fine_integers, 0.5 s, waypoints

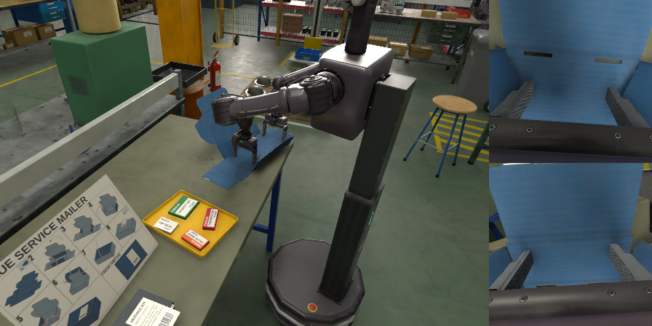R 435 -167 876, 0 13 -99, -100 -4 0, 105. L 434 91 875, 0 1 -100, 100 1 0, 99. Base. Camera -308 1118 1742, 48 -66 -58, -80 -60 3
43517,-16706,87574,-22000,21132,1370,10459,43376,9123,87494,-22040,-22334,-55,9900,0,0,0

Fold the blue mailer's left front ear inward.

43819,-21021,89467,-21080,20759,2443,7272,43357,9125,86831,-22025,-22306,-2,9934,-7,9,6
